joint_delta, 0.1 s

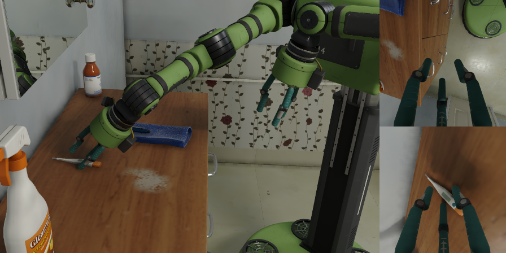R joints 75 2 -61 18 18 -72 -72, 725 -276 863, 38 -54 -75, -92 -20 -33, 41. L joints 111 35 -98 119 -78 71 -17, 410 36 998, 12 -24 -96, -98 16 -16, 49. Torso joints 687. Camera 1160 557 1429, -61 -64 -47, -74 68 3

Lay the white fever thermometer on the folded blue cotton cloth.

R499492500485500508501490 L499499500498501500498500
